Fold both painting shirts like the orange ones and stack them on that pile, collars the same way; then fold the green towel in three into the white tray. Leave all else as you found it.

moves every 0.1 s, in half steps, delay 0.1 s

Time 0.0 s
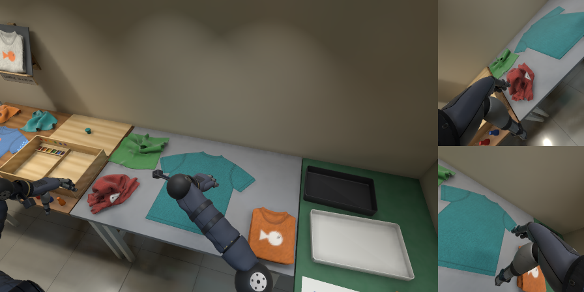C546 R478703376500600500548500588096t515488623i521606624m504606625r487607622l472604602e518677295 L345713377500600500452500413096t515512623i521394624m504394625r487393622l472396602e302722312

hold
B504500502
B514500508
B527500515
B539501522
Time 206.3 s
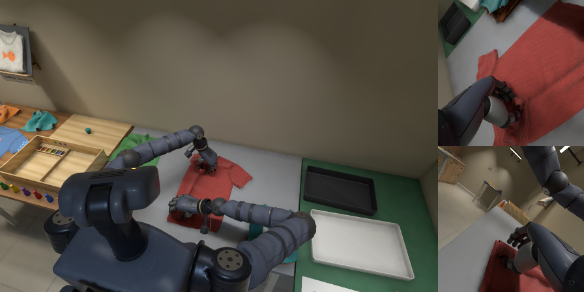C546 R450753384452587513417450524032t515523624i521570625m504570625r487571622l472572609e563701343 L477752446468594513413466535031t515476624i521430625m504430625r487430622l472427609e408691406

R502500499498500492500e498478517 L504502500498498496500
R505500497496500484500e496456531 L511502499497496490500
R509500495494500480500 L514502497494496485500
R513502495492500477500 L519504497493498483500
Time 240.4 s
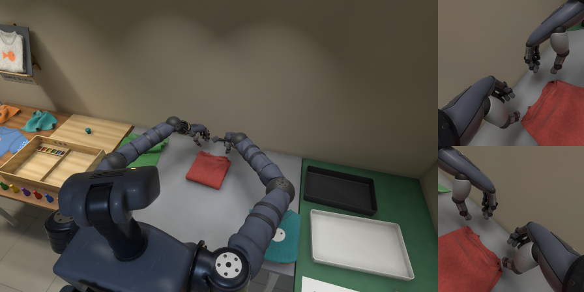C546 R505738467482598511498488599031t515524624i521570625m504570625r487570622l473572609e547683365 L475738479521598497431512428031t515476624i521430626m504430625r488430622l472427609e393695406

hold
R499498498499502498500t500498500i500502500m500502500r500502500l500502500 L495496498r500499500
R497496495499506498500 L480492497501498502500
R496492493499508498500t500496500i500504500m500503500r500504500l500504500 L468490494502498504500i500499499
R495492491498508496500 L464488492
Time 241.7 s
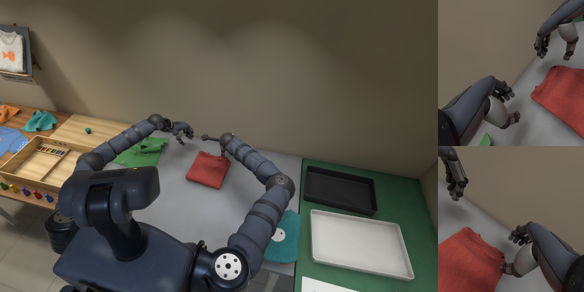C546 R501735461491599509518492598055t515512625i521582625m504582625r487583622l472586610e547679366 L453730474514599500434510426034t515478624i521428625m504428625r488428622l472426609e372692404

R483498484495522496500t500493500i500506500m500506500r500506500 L454486486501498506500i500499500m500499500r500499500l500499500
R478502484495528498500t500495500i500505500m500505500r500505500l500504499 L456486485500498504500
R473504483495532498500t500494500i500506500m500506500r500506500l500506498e469492519 L459488483500496504500t500501500i500499500m500499500r500499500l500499500
R468506483495532496500t500494500i500506500m500506500r500506500l500506498 L461492482
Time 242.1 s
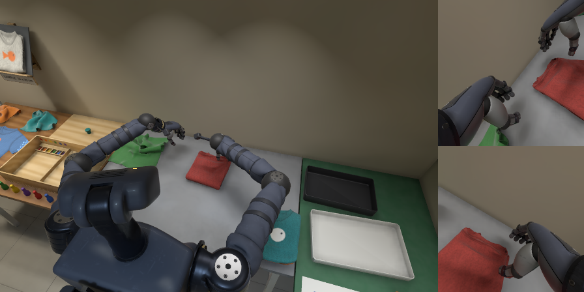C546 R498735458495600508537495593070t515504625i521589625m504589625r487590622l472590609e543678368 L443727471510599501435508425037t515479624i521427625m504427625r488427622l472425609e362690401

R467506484495534496500t500493500i500507500m500507500r500507500l500507497 L461492482500498504500t500501500i500499500m500499500r500499499l500499500
R466508482495534498500t500493500i500506500m500507500r500506500l500505498 L461492482
R466510482495534498500t500493500i500506500m500507500r500507500l500506497 L466492482499500503500t500501500i500499500m500499500r500499500l500499500
R467512484494534497500t500494499i500506500m500506500r500506500l500505497 L466492482497498504500r500499500l500499500
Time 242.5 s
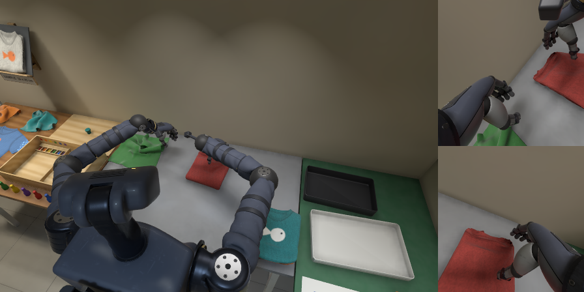C546 R490736454498600505559497581087t515496625i521598625m504598625r487598622l472598606e534678372 L434725467508600501436506423038t515480624i521426625m504426625r488426621l472424609e354688398

R470512486495534496500t501494499i500505500m500507500r500507499l499506497 L466492482500498504500t500502500i500499500m500499500r500498500l500499500
R477512487496532497500t501496499i500505499r500505499 L467494481500498504500r500499500l500499500
R483516489496528497500t500497499 L470494482i500499500m500499500r500499500l500499500
R487524489497520499500l500502499e466508509 L473492483499498503500
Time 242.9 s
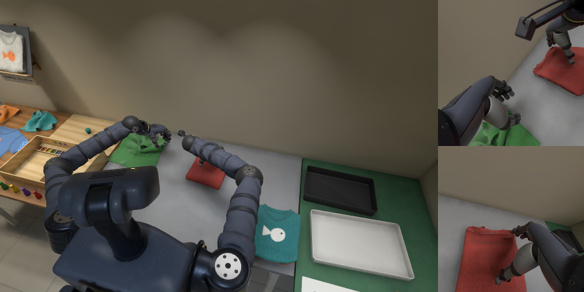C546 R485739451501600502577498563096t515489623i521605625m504605625r487606621l472603603e522680376 L427724462505600501437504422041t515481624i521425625m504425625r488424621l472423609e348687394

R490528489500516500500m500501500e477516503 L475494482i500499500m500499500r500499500l500499500
R493530490502514499500e479532500 L477496483499500503500
R494530492500512500500e479534500 L478496484499500503500t500501500i500499500m500499500l500499500
R496528497500508500500 L482498483499498503500
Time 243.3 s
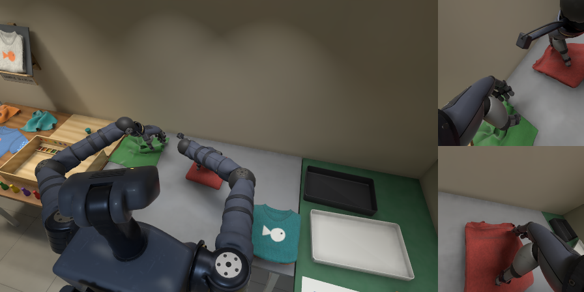C546 R482746448502600501585498553096t515488623i521606624m504606625r487606621l472604602e517685377 L422722459503600501437503422042t515482624i521424625m504424625r487424621l472422609e343685391

R500526500500504500500 L484498483499498503500m500499500r500499500l500499500
R500522500 L486498487
R499520498 L488498486499498503500t500501500i500499500
R500518500 L491500487
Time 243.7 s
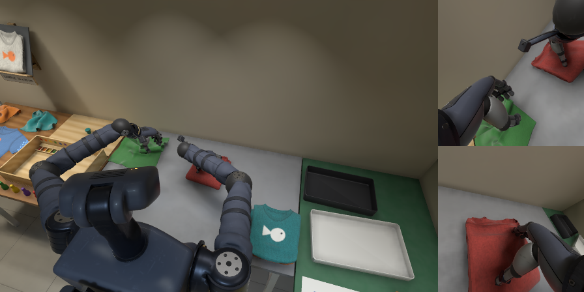C546 R482751448502600501586498551096t515488623i521606624m504606625r487606621l472604602e514689376 L418722455502600501438502421044t515482624i521424625m504423625r487423621l472421609e339685388

R500516500 L492500489499500503500m500499500l500499500
R500514500 L493500490
R502512499 L495498491
hold
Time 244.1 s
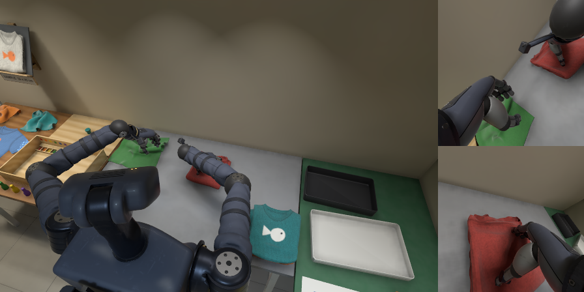C546 R482754448502600501586498551096t515487623i521606624m504606625r487606621l472604602e513691376 L416722453500600500439500421045t515483624i521423625m504423625r487423621l472420609e337684386

Rt501500500
hold
Rt500501500
R500502500
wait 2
R501502497500494500500
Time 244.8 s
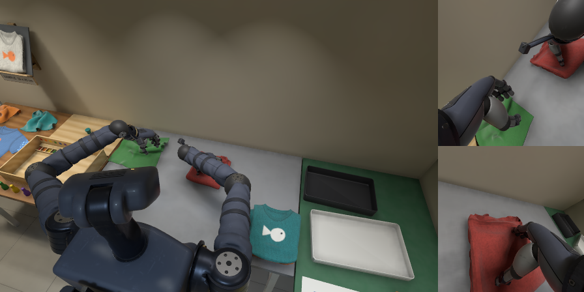C546 R482754448502600501586497551096t515487622i521606624m504607625r487606621l472604602e513691376 L416722452500600500439500421045t515483624i521423625m504422625r487423621l472420609e337684386

R499504494500486500500t501502500
R498504492500484500500
R499502489500482500500t500502500
R499502489500480500500t499502500m500499500
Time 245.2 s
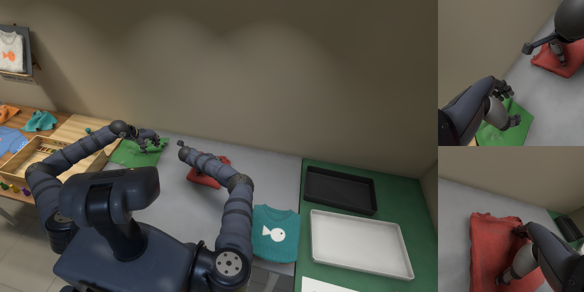C546 R482755447502600502582497557096t517489622i521606624m504607625r487606621l472604602e516691375 L416722452500600500439500421045t515483624i521423625m504422625r487423621l472420609e337684386

R497504490498480501500t499503500
R497504490498478501500m501498500
R499502489500478500500t498501501m501498501
R498502488500476500500e528490494
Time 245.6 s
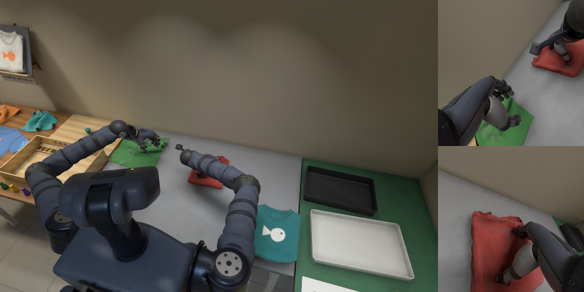C546 R481755445502600502573498569096t517492622i521606624m504607625r487606621l472604602e522691374 L416722453500600500439500421045t515483624i521423625m504422625r487423621l472420609e337684386

R498504488500474500500
R495504487498474501500t498501500
R497502486498474501500m500498500
R497502486500472500500
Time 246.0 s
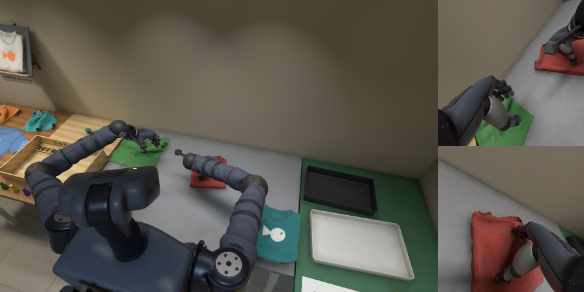C546 R481755443502600502559498581096t516492624i521606624m504607625r487606621l472604602e528689373 L416722452500600500439500421045t515483624i521423625m504422625r487423621l472420609e337684386

R497504486500470500500
R497504486500470500500
R497502486500470500500 L500500500
R496502484498470501500e528488490
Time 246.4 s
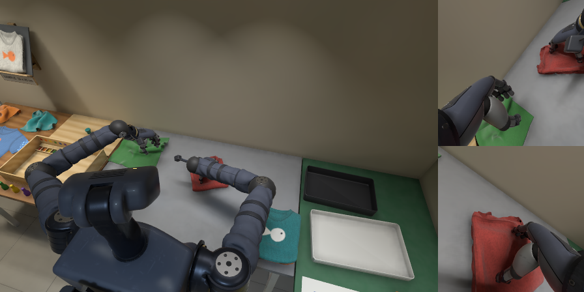C546 R480755440502600502541497591096t515492623i521606624m504606625r487606621l472604602e534689370 L416722452500600500439500421045t515483624i521423625m504422625r487423621l472420609e337684386

R496504484498468501500
R496502484501466502500
R498502483500466500500
R498504483500466500500
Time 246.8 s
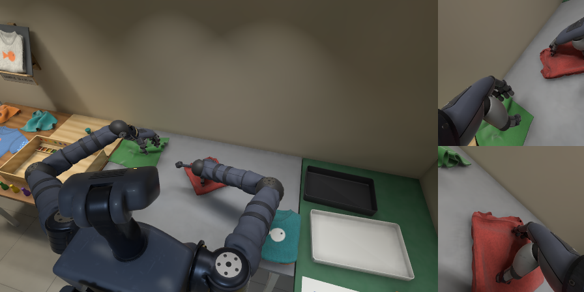C546 R479754437501600503518497598096t515492623i521606624m504606625r487606621l472604602e540687368 L416722453500600500439500421045t515483624i521423625m504422625r487423621l472420609e337684386

R496504484498466501500
R496502484498466501500
R495502482500464500500e523486488
R495502482501464502500e521484489
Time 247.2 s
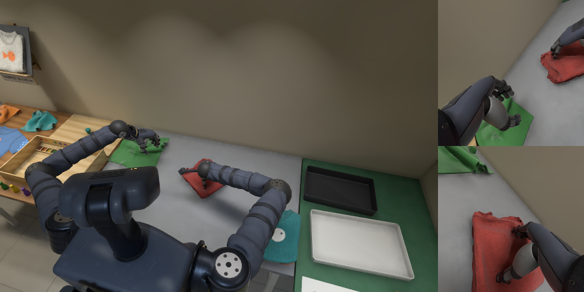C546 R478755434500600502493498600096t515492623i521606624m504606625r487606621l472604602e546685365 L416722453500600500439500421045t515483624i521423625m504422625r487423621l472420609e337684386

R498502483500464500500t500499500
R498502483498464501500t501500500m501499501
R498504483498462501500
R495502482500462500500
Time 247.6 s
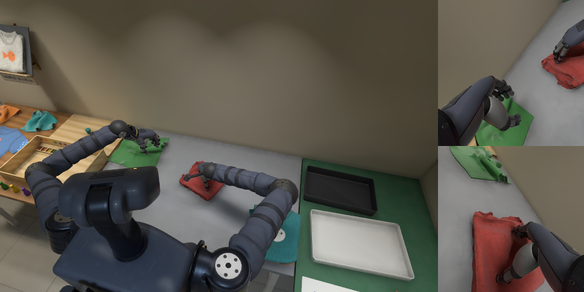C546 R477755430499600502466498594096t515492623i521606624m504606625r487606621l472604602e550682363 L416722453500600500439500421045t515483624i521423625m504422625r487423621l472420609e337684386

R495502482500464500500
R497504481498464501500t499499500
R498504483498464501500e503474501
R496502484500464500500m500499500
